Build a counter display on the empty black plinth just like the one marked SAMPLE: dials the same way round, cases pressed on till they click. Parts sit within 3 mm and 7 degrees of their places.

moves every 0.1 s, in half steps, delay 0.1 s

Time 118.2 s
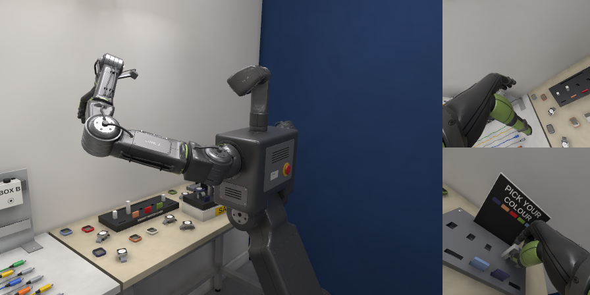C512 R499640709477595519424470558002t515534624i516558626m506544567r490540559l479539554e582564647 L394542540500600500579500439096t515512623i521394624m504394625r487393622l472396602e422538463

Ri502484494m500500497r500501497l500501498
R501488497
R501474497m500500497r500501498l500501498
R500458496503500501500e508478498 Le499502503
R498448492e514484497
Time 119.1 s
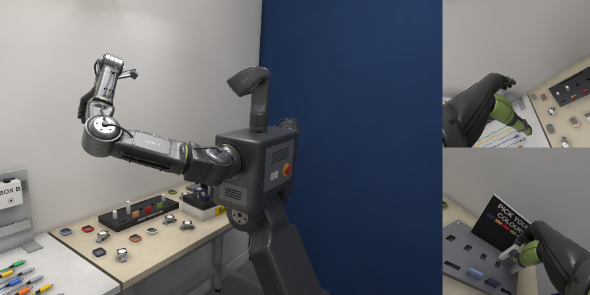C512 R496625706476595519424470558003t515534625i516557625m506545563r490542556l478542551e587560646 L394542540500600500579500439096t515512623i521394624m504394625r487393622l472396602e422538463

R459460443
R452466433
R444472423499500498500
R439478417499502498500
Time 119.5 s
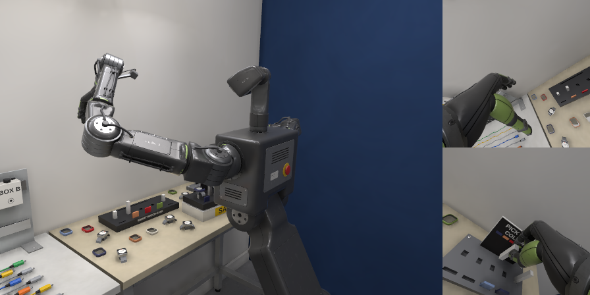C512 R487618693477596519425470559003t515534625i516557625m506545563r490542556l478542551e585560646 L394542540500600500579500439096t515512623i521394624m504394625r487393622l472396602e422538463

R436484412499502498500
R435488410499502498500e446488512
R433492411
R433494411497502499500
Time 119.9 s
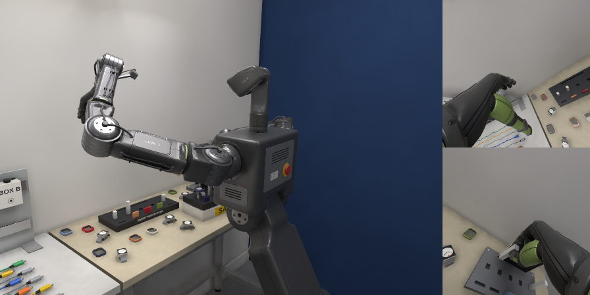C512 R472615675479596519425472560003t515534625i516557625m506545563r490542556l478542551e574558649 L394542539500600500579500439096t515512623i521394624m504394625r487393622l472396602e422538463

R435498410
R435498410499502498500
R435498410499502498500
R435498410499502498500e401486493
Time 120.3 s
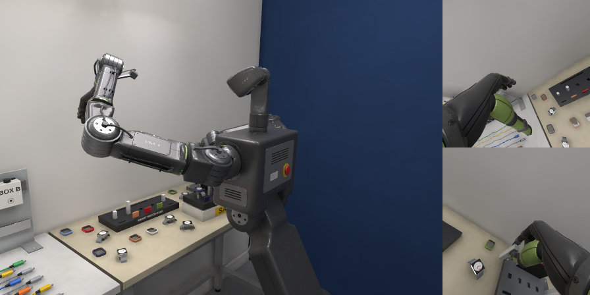C512 R458615656480596518426473562003t515534625i516557625m506545563r490542556l478542551e557558650 L394542539500600500579500439096t515512623i521394624m504394625r487393622l472396602e422538463

R435500410499502498500e400482486
R434498412499502498500e396488477
R436502412
R437504413499502498500
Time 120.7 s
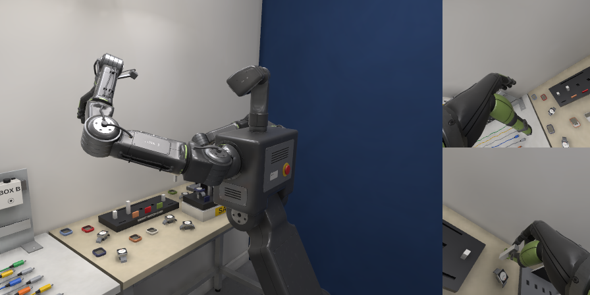C512 R443615637481597518427474563003t515534625i516557625m506545563r490542556l478542551e536555645 L393542539500600500579500439096t515512623i521394624m504394625r487393622l472396602e422538463

R441512416497502499500
R443516421
R452526433500502500500
R459532443500502500500
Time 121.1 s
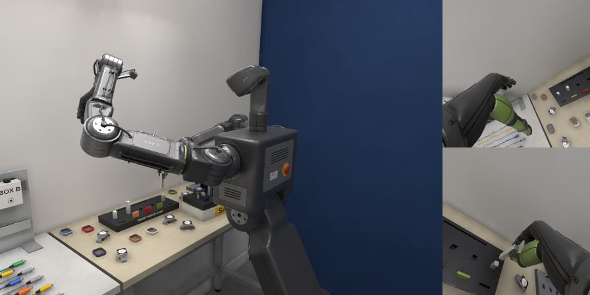C512 R430618620482597517427476564003t515534625i516557625m506545563r490542556l478542551e517559637 L393542539500600500579500439096t515512623i521394624m504394625r487393622l472396602e422538463

R473534460
R483534475
R494534488
R499530494
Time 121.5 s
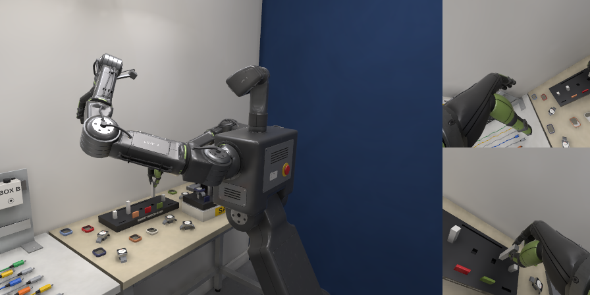C512 R424626612483597517428476565003t515534625i516557625m506545563r490542556l478542551e510564631 L393542539500600500579500439096t515512623i521394624m504394625r487393622l472396602e422538463

R501524497
R502516499
R502508499
Rt503517494r500501499
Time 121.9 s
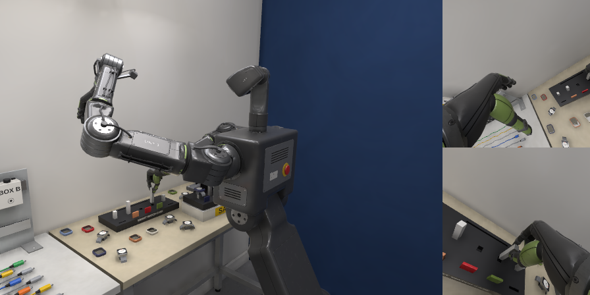C512 R424631611483597517428476565003t515534625i516557625m506545563r490542556l478542551e509566631 L393542539500600500579500439096t515512623i521394624m504394625r487393622l472396602e422538463

hold
R504498503500502500500
hold
hold
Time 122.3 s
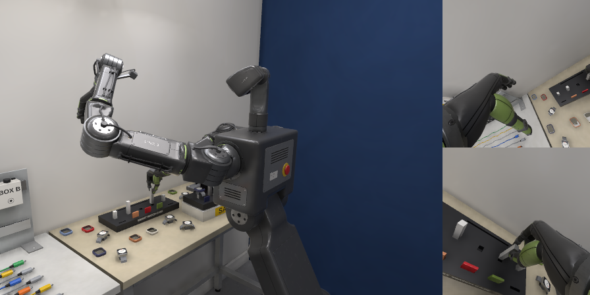C512 R424631611483597517428476566002t515534625i516558625m506545563r490543556l478542550e509566630 L393542539500600500579500439096t515512623i521394624m504394625r487393622l472396602e422538463

hold
hold
R504496500
R505498502
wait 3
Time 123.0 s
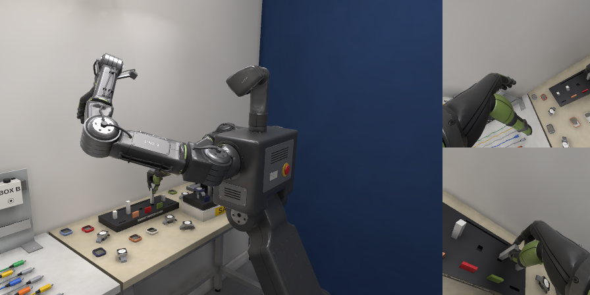C512 R424631612483597517428476565002t515534625i516558625m506545563r490543556l478542550e510566631 L393542539500600500579500439096t515512623i521394624m504394625r487393622l472396602e422538463

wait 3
R503502501498496496500
R502506504496494493500
R502504504
R503502501
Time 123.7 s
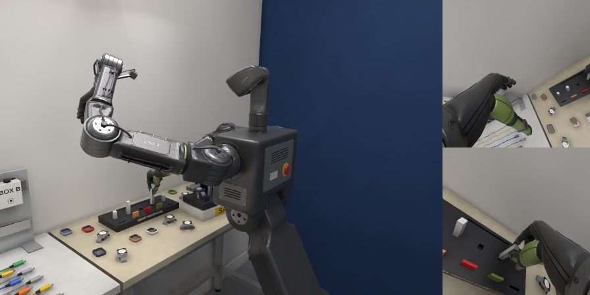C512 R424633612486598515426479564002t515534625i516558625m506545563r490543556l478542550e510566631 L393542539500600500579500439096t515512623i521394624m504394625r487393622l472396602e422538463

R504504500
R504506500
R503506501
R502504499
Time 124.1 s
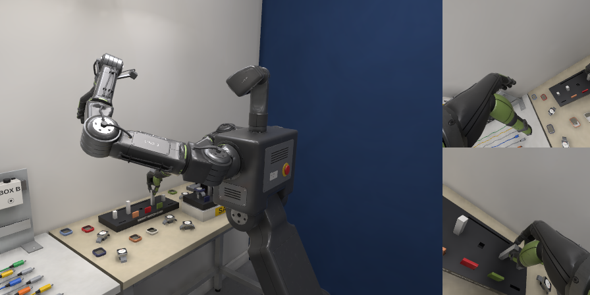C512 R424634612486598515426479564002t515534625i516558625m506545563r490543556l478542550e510567631 L393542539500600500579500439096t515512623i521394624m504394625r487393622l472396602e422538463

hold
R504500500
hold
R503498501
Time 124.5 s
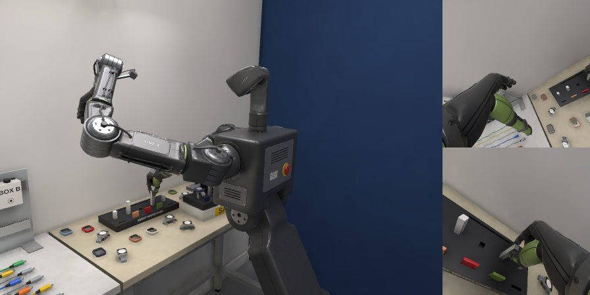C512 R424635612486598515426479564002t515534625i516558625m506545563r490543556l478542550e510567631 L393542539500600500579500439096t515512623i521394624m504394625r487393622l472396602e422538463

hold
hold
R503506501
R503512501
R504514500
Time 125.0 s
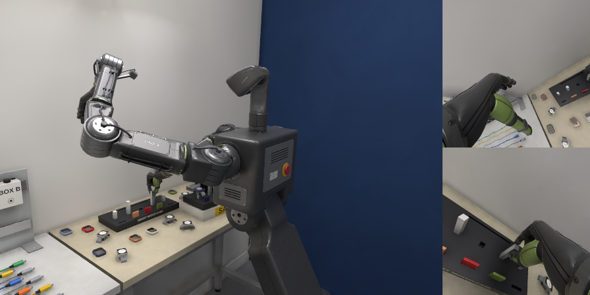C512 R424636612486598515426479564002t515534625i516558625m506545563r490543556l478542550e509568630 L393542539500600500579500439096t515512623i521394624m504394625r487393622l472396602e422538463

R504510498
hold
R503500501
hold
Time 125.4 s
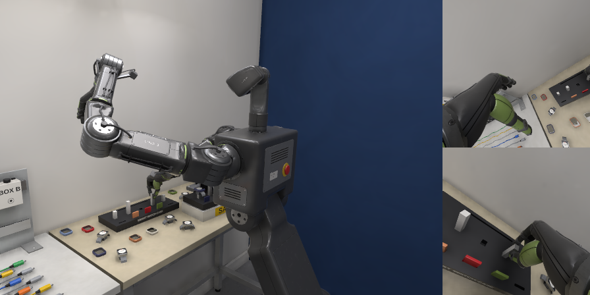C512 R424638612486598515426479564002t515534624i516558625m506545563r490543556l478542550e509569630 L393542539500600500579500439096t515512623i521394624m504394625r487393622l472396602e422538463

hold
hold
Rt501512496i502489496
Rt501504499i501496499
Rt500499500i500501500
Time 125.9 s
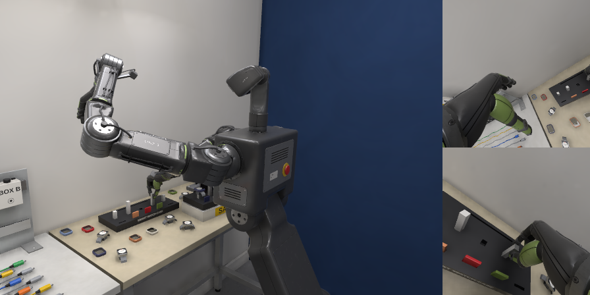C512 R424638612486598515426479564004t515533625i516558626m506545563r490543556l478542550e509569630 L393542539500600500579500439096t515512623i521394624m504394625r487393622l472396602e422538463

Rt500497500i499503500
Rt500495500i499505500
Rt500493500i499508500m500500502r500498504l500499504
Rt500496500m500499507r500499503l500499503
Ri500503500m500499505r500498506l501498506
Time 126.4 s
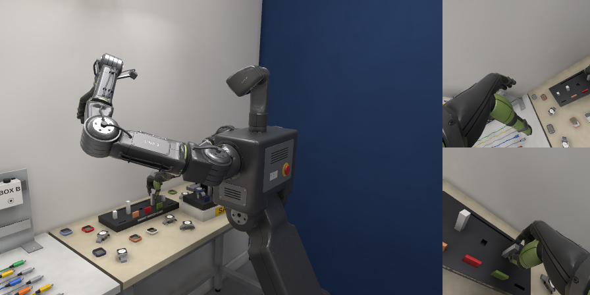C512 R424638612486598515426479564013t515527625i515565626m507545564r490542558l478541552e509569630 L393542539500600500579500439096t515512623i521394624m504394625r487393622l472396602e422538463

Rl500500503
Rm500499504l500500503
Rr500500502l500500502
Rr500500502
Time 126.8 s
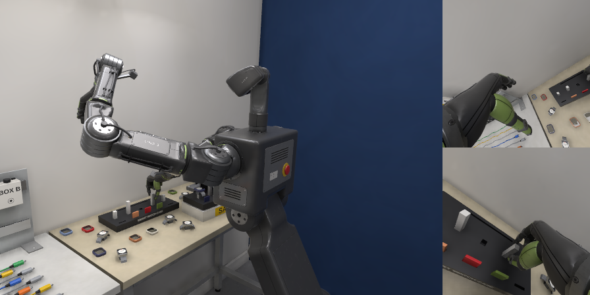C512 R424638612486598515426479564014t515526625i515567626m507543571r490540562l478540557e509569630 L393542539500600500579500439096t515512623i521394624m504394625r487393622l472396602e422538463

Rm500500502r500500502
Rm500501502r500500502l501500501
Rr500500502
R503496501l501500501
R503486501l500499501
R503474501
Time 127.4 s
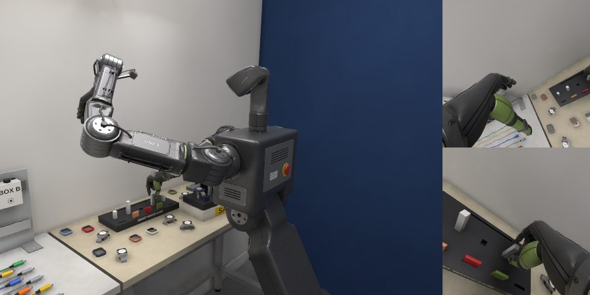C512 R424638612486598515426479564014t515526625i515567626m507543574r490540566l479540559e509569630 L393542539500600500579500439096t515512623i521394624m504394625r487393622l472396602e422538463

R504458500
R506446503
R513442511502500499500
R520446521
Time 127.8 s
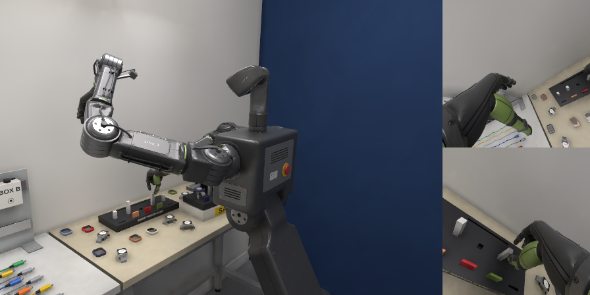C512 R424629613486598515426479564014t515526625i515567626m507543574r490540566l478539560e511563632 L393542539500600500579500439096t515512623i521394624m504394625r487393622l472396602e422538463

R530452536502500499500
R542456550504500498500
R554464564504500498500
R561470574504500498500
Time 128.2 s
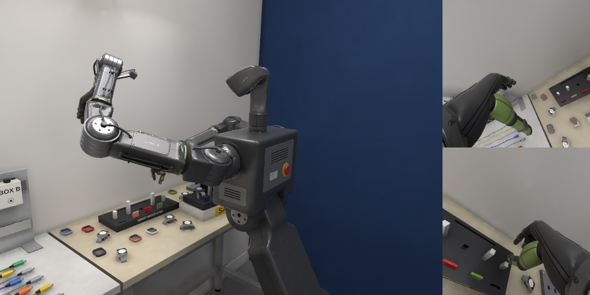C512 R431619621487598517426479563014t515526625i515567626m507543574r490540566l478539560e521557639 L393542539500600500579500439096t515512623i521394624m504394625r487393622l472396602e422538463

R566478583504500500500
R568484587506500499500
R568490588506500499500
R570494587505502497500
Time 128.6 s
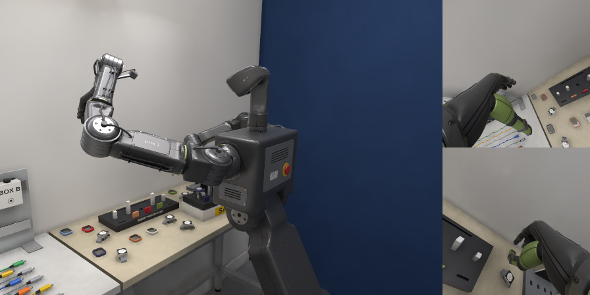C512 R445615639487597521426477563014t515526625i515567626m507543574r490540566l478539560e540554647 L394542539500600500579500439096t515512623i521394624m504394625r487393622l472396602e422538463

R570496587505502497500
R570496587506500499500
R570498587506500499500e582500507
R570500587506500499500e575498501
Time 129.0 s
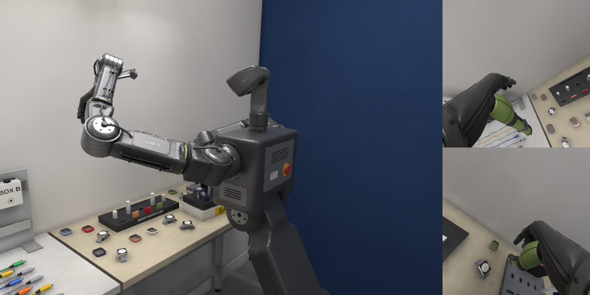C512 R460615658489596525426475562014t515526625i515567626m507543574r490540566l478539560e559555650 L394542539500600500579500439096t515512623i521394624m504394625r487393622l472396602e422538463

R568498588506500499500
R568498588506502499500
R568498588506502499500
R570498587506500499500
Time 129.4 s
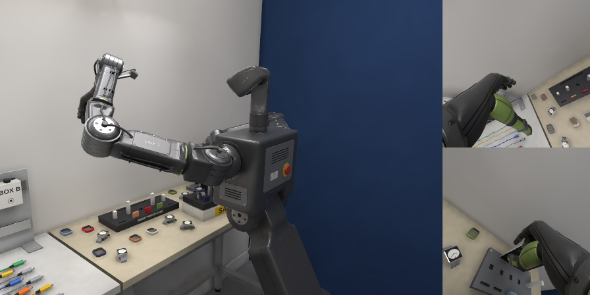C512 R474615677490595529426473561014t515526625i515567626m507543574r490540566l478539560e574556649 L394542539500600500579500439096t515512623i521394624m504394625r487393622l472396602e422538463

R570498587506500499500
R569498586506500499500
R569498586505500497500
R568500587505502497500
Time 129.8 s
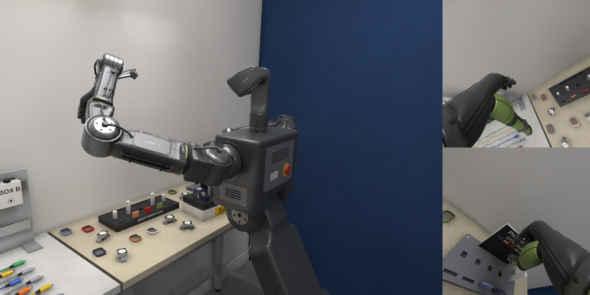C512 R489615697491594533425472560014t515526625i515567626m507543574r490540566l478539560e585558646 L394542539500600500579500439096t515512623i521394624m504394625r487393622l472396602e422538463

R566506583506502499500e517498493
R560514577
R547520561504500500500
R535526541
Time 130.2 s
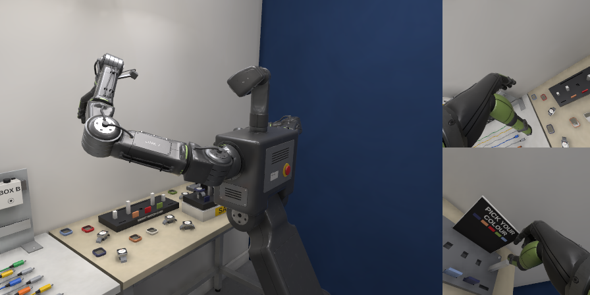C512 R503617715492593536425471560014t515526625i515567626m507543574r490540566l478539560e588558645 L394542540500600500579500439096t515512623i521394624m504394625r487393622l472396602e422538463

R520526521
R509526509
R503522501
R501516497
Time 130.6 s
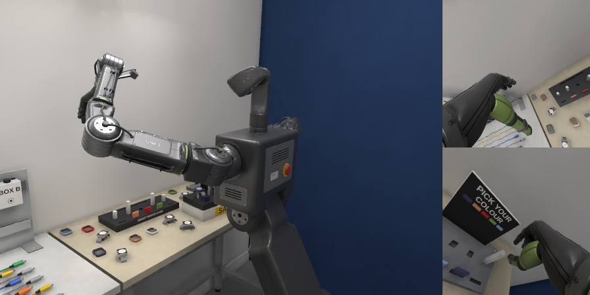C512 R506624719492593537425470559014t515526625i515567626m507543574r490540566l478539560e587560646 L394542540500600500579500439096t515512623i521394624m504394625r487393622l472396602e422538463

R501506497
hold
hold
hold
hold
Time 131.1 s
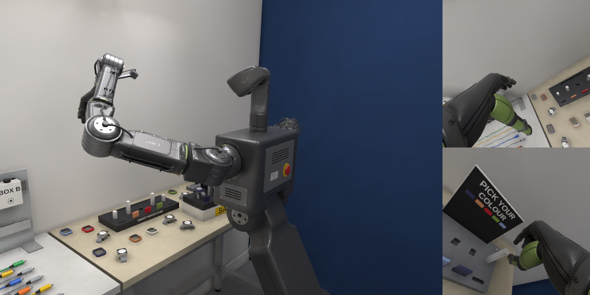C512 R506625719492593537425470559014t515526625i515567626m507543574r490540566l478539560e586561646 L394542540500600500579500439096t515512623i521394624m504394625r487393622l472396602e422538463

R498496496
R497496495
hold
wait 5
R503504496503492501500
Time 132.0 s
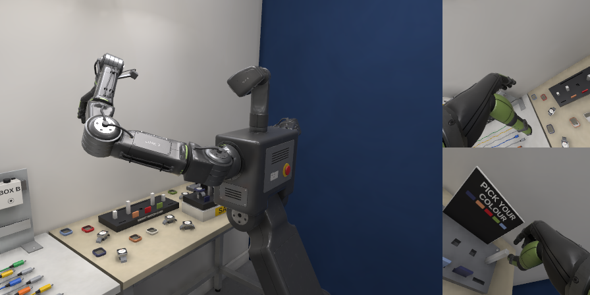C512 R506625719492593537425470559014t515526625i515567626m507543574r490540566l478539560e586561646 L394542540500600500579500439096t515512623i521394624m504394625r487393622l472396602e422538463

R504512498504484500500
R505522497503488501500
R501524497
R501522497
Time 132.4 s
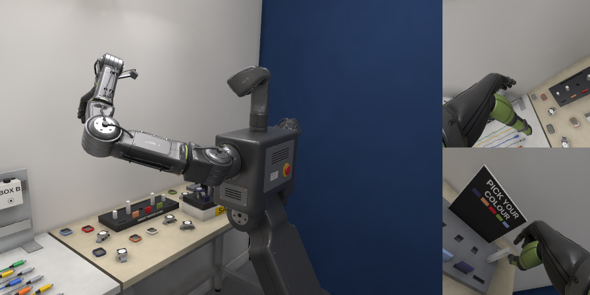C512 R506629719489592538421469553014t515526625i515567626m507543574r490540566l478539560e586562646 L394542540500600500579500439096t515512623i521394624m504394625r487393622l472396602e422538463

R501514497
R500510496
R500510496
R501506497
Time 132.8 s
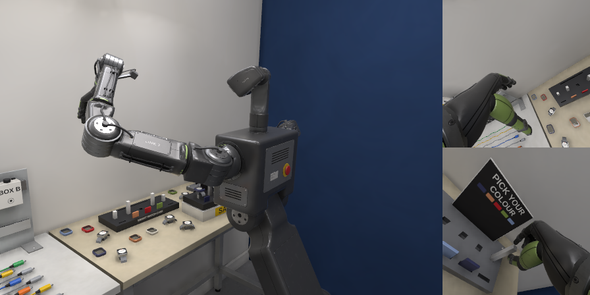C512 R506633719489592538421469553014t515526625i515567626m507543574r490540566l478539560e585564646 L394542540500600500579500439096t515512623i521394624m504394625r487393622l472396602e422538463

hold
hold
hold
Rt500506500i500494500
hold
